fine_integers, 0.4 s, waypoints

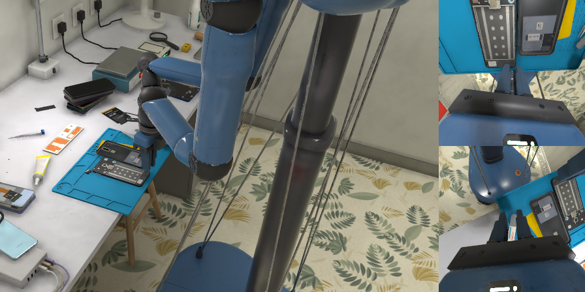R 349 -146 51, -34 33 -88, 25 93 26, 22. L 311 11 47, 0 0 -100, -21 -98 0, 13. Base. Camera -130 1092 989, 17 -79 -59, -94 -30 13
34915,-14560,5050,-2810,-27075,-4315,2184,31064,1130,4731,31229,-3372,1,1252,0,0,0

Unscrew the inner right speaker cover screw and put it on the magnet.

34929,-14559,5045,-2842,-27082,-4283,2184,31069,1203,4631,30416,-7848,1,1252,52,56,4
